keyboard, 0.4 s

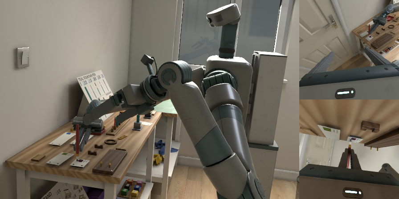R -263 502 1250, -11 43 -90, 99 0 -12, 11. L -109 261 882, -70 59 40, 59 15 79, 128. Base. Camera 1349, 1 22 98, 100 -7 0

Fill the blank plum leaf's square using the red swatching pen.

R> d3 w13 x11
